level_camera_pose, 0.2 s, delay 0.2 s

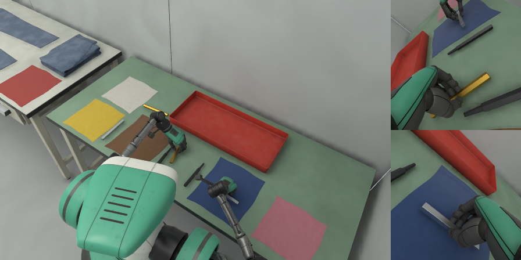R 161 1248 696, 0 100 1, 55 -1 84, 8, tips 16 36 124, 22 59 125, 4 59 125, -11 55 120, -28 56 109. L -68 1256 948, 1 100 0, -91 1 41, 8, tips 16 -40 122, 21 -63 125, 4 -63 124, -13 -61 122, -27 -62 109. Base. Camera 1274, 2 76 65, 100 -3 0
R540812424500600501555499584008t500500500i500500500m500500500r500500500l500500500 L483814487501600500409501541008t500500500i500500500m500500500r500500500l500500500 B500500500

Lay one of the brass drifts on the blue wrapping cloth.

R540814424500600501555499584000t502534483i497477489m501489495r500502500 L483815487501600499409501541000t501490496i500514496m501501500r500505499l500501500
